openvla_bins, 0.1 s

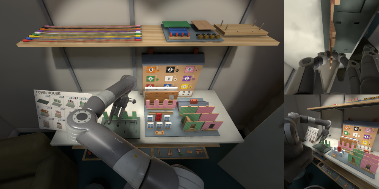R -190 126 967, -39 72 58, 2 63 -78, 0, tips 0 -13 175, 30 106 172, 0 9 177, -30 108 170. Base. Camera 889, 0 -72 -70

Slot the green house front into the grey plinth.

128 130 130 128 128 128 1 128 128 128 128 128 128 128 128 128 128 128 128 128 128 128
